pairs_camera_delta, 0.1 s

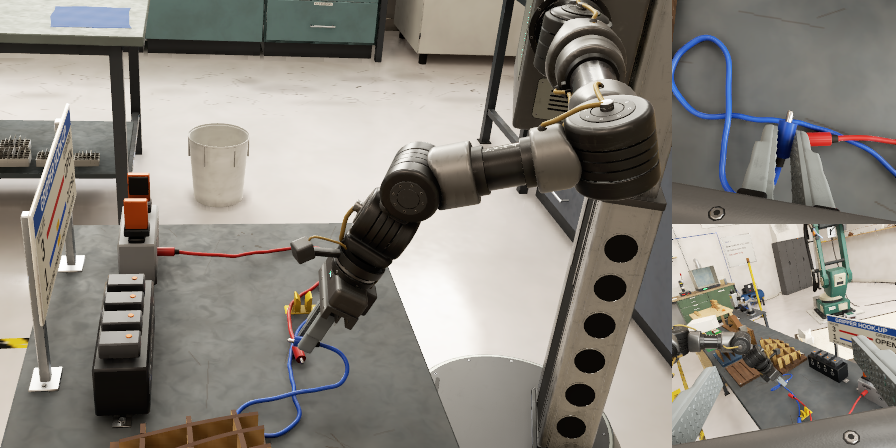R 156 -502 1431, -43 47 -77, -90 -29 33, 110. L -39 159 1163, -50 77 40, -4 -48 87, 13. Camera 766, 8 -87 -48

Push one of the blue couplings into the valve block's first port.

R: position x=-1 y=+0 z=+0 rotation rx=+0.0 ry=+0.1 rz=+0.0 | L: position x=+1 y=+1 z=-10 rotation rx=+0.7 ry=-12.4 rz=-6.5 grip=-13
